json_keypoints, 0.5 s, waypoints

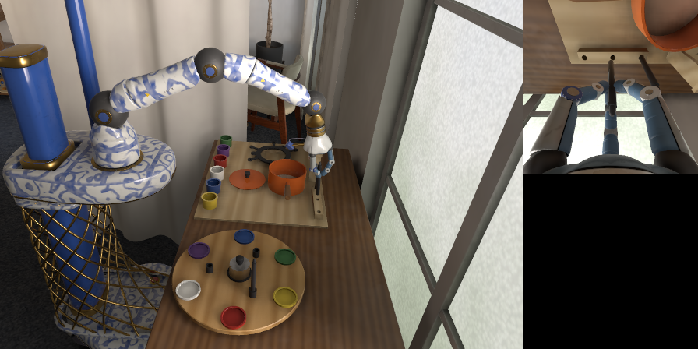R 721 67 149, 21 0 -98, 48 87 10, 6, tips 0 -11 146, 11 7 146, -7 4 146. Base. Camera 555 -1045 840, -2 84 -54, 100 6 5
{"arm": {"points": [695.7, 67.2, 266.7, 714.2, 56.2, 147.9, 726.8, 78.7, 150.6], "thumb": [0.0, -11.0, 146.2], "index": [11.4, 7.3, 146.2], "middle": [-7.2, 4.2, 145.8]}, "base": [0.0, 0.0, 0.000]}

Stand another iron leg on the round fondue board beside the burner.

{"arm": {"points": [625.5, -16.1, 277.6, 640.8, -26.4, 158.5, 653.6, -9.0, 160.6], "thumb": [0.0, 4.5, 137.7], "index": [-8.1, -6.2, 132.7], "middle": [9.8, -4.8, 133.8]}}
